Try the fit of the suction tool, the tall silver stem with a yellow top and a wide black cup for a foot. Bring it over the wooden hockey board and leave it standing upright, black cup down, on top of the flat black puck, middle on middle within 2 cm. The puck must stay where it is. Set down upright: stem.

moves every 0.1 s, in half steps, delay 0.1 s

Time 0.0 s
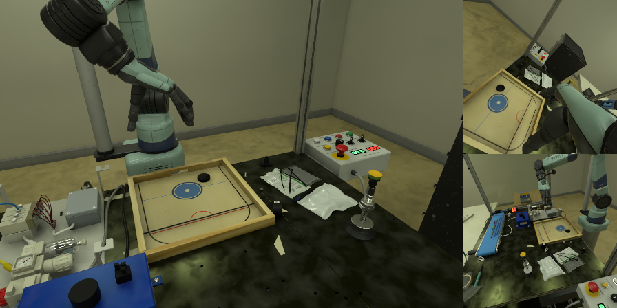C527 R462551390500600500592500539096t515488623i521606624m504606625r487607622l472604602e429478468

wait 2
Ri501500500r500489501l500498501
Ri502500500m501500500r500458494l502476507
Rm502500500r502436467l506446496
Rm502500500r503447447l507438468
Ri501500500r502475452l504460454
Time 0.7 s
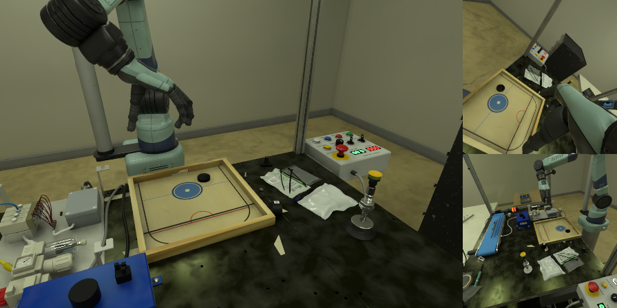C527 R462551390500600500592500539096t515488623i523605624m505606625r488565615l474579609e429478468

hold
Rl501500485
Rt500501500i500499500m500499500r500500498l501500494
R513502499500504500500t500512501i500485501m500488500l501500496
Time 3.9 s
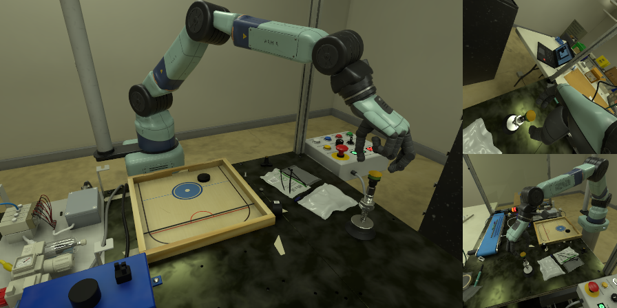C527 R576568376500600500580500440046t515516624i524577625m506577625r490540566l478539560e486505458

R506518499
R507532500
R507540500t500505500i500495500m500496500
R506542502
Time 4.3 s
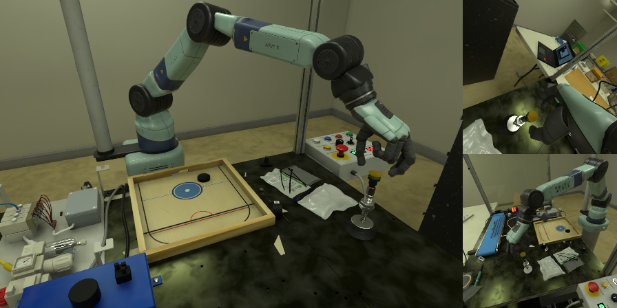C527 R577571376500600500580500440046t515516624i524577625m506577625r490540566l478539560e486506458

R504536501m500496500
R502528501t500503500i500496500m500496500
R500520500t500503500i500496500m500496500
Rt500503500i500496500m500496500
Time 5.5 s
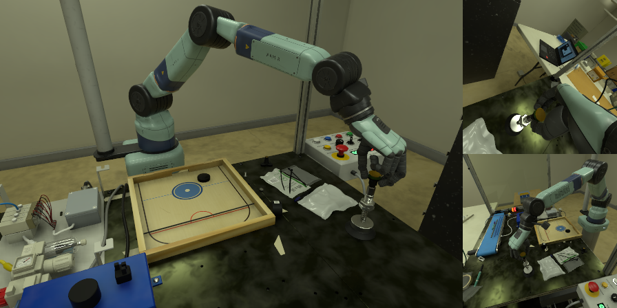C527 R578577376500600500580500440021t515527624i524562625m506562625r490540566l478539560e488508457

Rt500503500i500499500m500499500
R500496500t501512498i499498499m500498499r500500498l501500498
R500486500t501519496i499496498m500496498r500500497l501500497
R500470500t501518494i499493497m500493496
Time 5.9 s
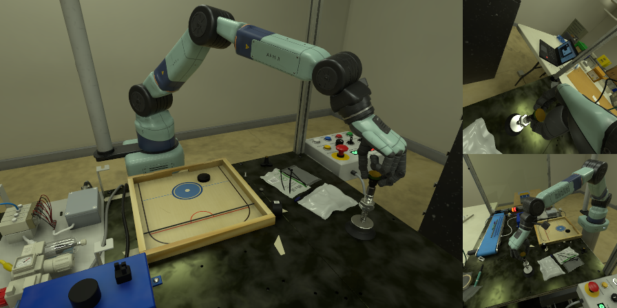C527 R578577376500600500580500440018t516529624i524561626m506562626r490540565l479539558e488508457

R498450499t501518495i499490497m500490496r500500497l501500497
R491434503t501516495r500500497
R479418510i498490497l501500498
R456418526t501517495r500500497l500500498
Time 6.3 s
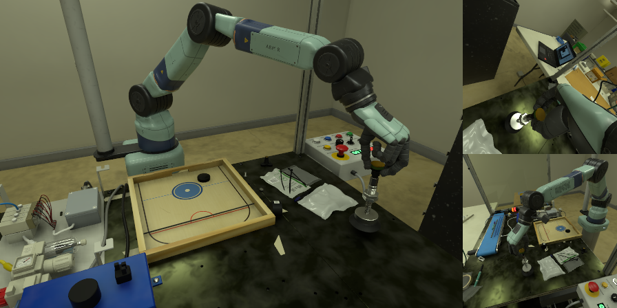C527 R577568377500600500580500440017t516529624i524560625m506562625r490540561l479539556e486505458

R427434542
R404456555r500501497l500500498
R389478562
R385490565r500501498l500501498
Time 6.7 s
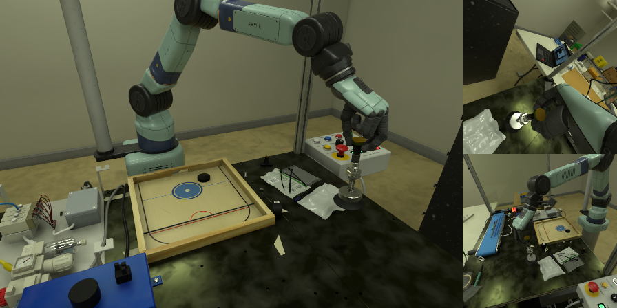C527 R565559383500600499580499439017t516529624i524560625m506562625r490540559l479539554e478495464

R384498566
R384500566
R382500567r500501499l500501499
R382498567
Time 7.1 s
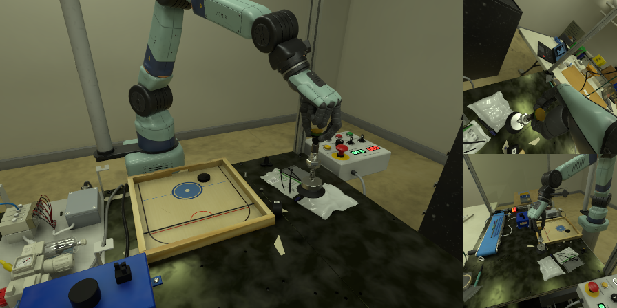C527 R544559395501600499580499439017t516529624i524560625m506561625r490541557l478540552e458481478

R382498567
R383498565r499501499l500501499
R383500565
R383500565
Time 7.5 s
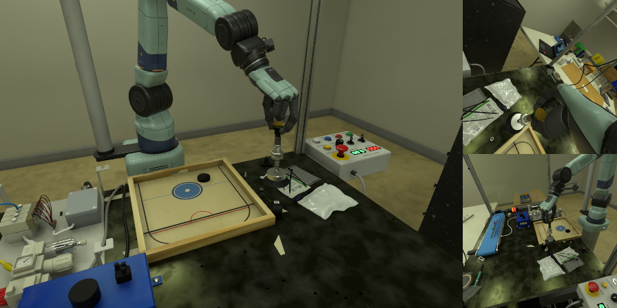C527 R524559406501600499580499439017t516529624i524560625m506561625r490542556l478542551e441475489

R384500566
R384502566
R383504565
R388510561
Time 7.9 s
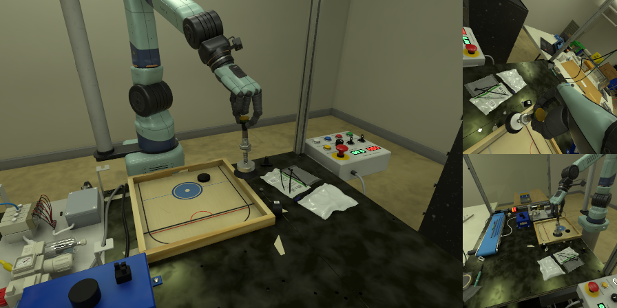C527 R504559417500600499580499439017t516529624i524560625m506561625r490542556l478542551e424473500

R401514556
R417516547
R434514537
R449512528
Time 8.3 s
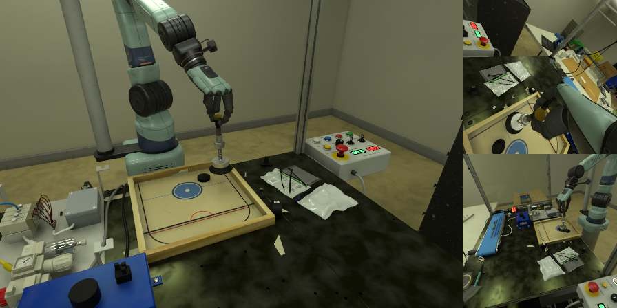C527 R489562425500600499580499439017t516529624i524560625m506561625r490542556l478542551e411475510

R468508519
R480504511
hold
hold
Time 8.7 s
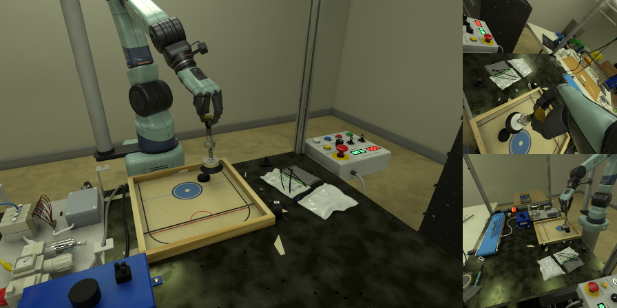C527 R484563427500600500580500440017t516529624i524560625m506561625r490542556l478542551e407476513

hold
R492502509502500501500
R484508516
R473518525501500503500
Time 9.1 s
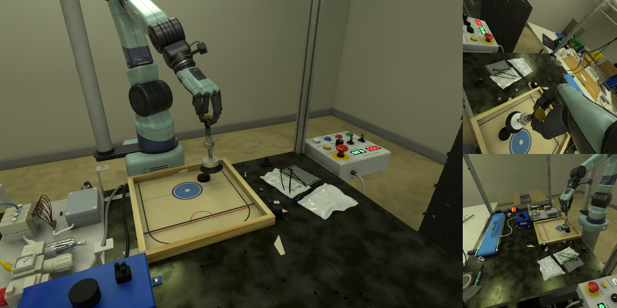C527 R483563428500600500580500439017t516529624i524560625m506561625r490542556l478542551e406477514

R468526529502500504500
R472534527
R478540521502500504500e500502510
R487540513
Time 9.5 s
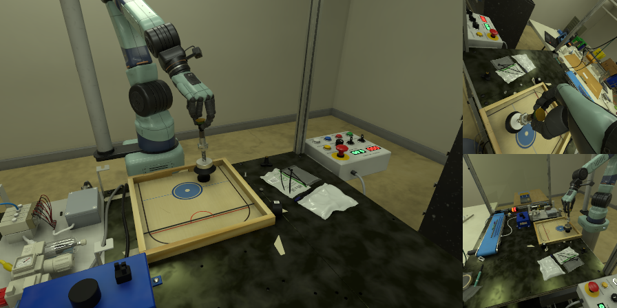C527 R479569433498600501580502440017t516529624i524560625m506561625r490542556l478542551e403478516

R494534505501500503500
R499526502
R500518500
R500510500
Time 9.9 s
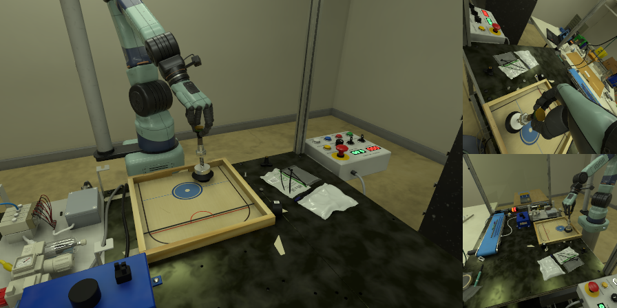C527 R478574433497600501580503440017t516529624i524560625m506561625r490542556l478542551e405477515

hold
R500502500
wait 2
R500502500t501509498i499496499m500495498
Rt500499500i500501500m500499500
R500502500t500498500i500502500m500502500
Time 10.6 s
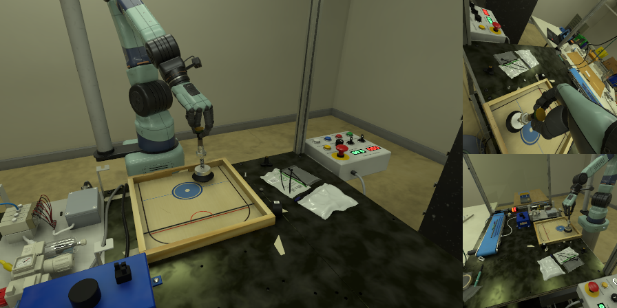C527 R478574433497600501580504440017t516529624i524560625m506561625r490542556l478542551e405477515

Rt500496500i500504500m500504500
Rt500493500i500511500m500510500r500499502l500499501
Rm500509500r501497503l501497503
Rt500497500i500506500m500505500r500499506l500499504
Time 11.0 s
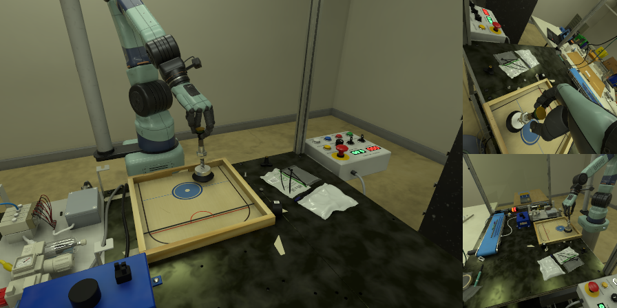C527 R478575434497600501580503440033t516522624i524569626m506570626r490541558l478541552e406477515

Rr500499504l501499503
R500494500t500491500i500510500m500510500r500500503l501500506
R500484500t500483500i500518500m500518500r500500502
R500468500r500500502
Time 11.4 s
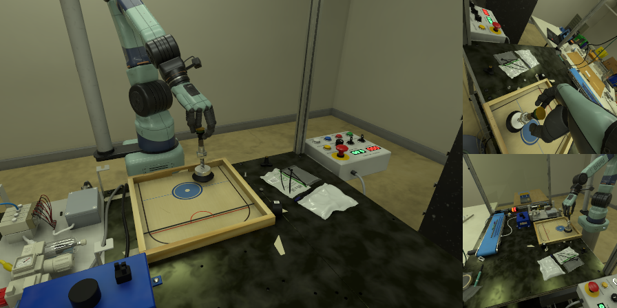C527 R478574434497600501580503440043t515518625i524576626m506576626r490540562l479539557e405477515

R500452500r500500502
R500434500r500500502
R500416500r500500502
R500412500r500500502
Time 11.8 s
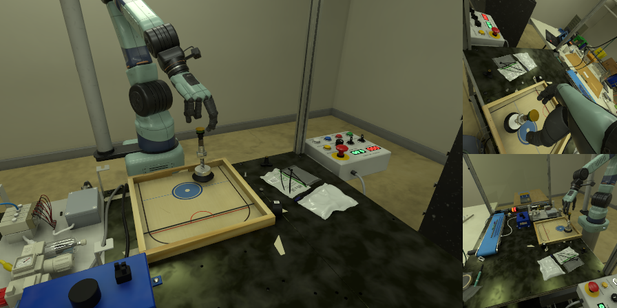C527 R478564433497600501580503439070t515505624i524589626m506589626r490540565l479540559e402479519

R500416500
R500432500
R500450500
R500468500
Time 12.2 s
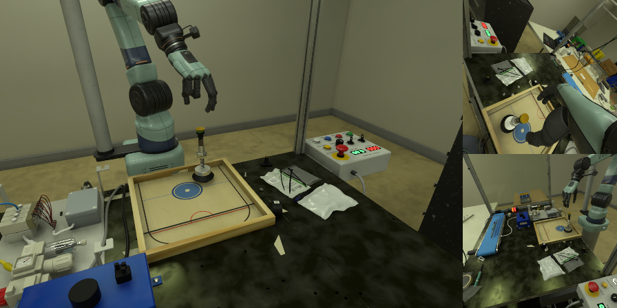C527 R478552434497600501580503439070t515505624i524589626m506589626r490540566l479540559e399480522

hold
R500494500
hold
hold
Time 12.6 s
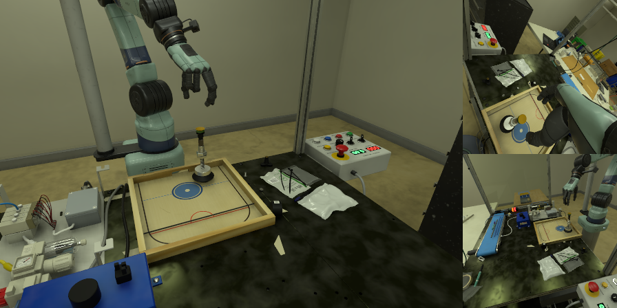C527 R478550433497600501580503440070t515505624i524589626m506589626r490540566l479540559e399481522

hold
hold
hold
hold
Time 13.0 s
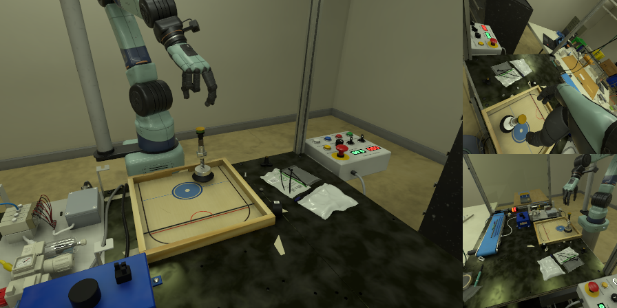C527 R478550433497600501580503440070t515505624i524589626m506589626r490540566l479540559e399481522

hold
hold
hold
hold
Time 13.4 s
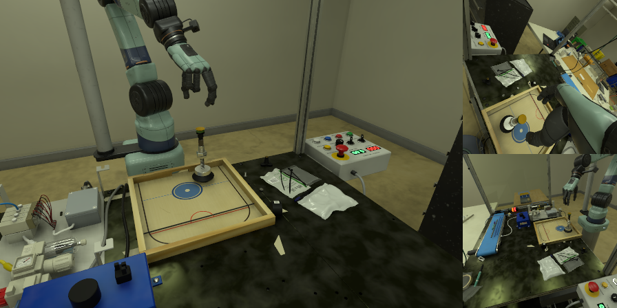C527 R478550433497600501580503440070t515505624i524589626m506589626r490540566l479540559e399481522

done
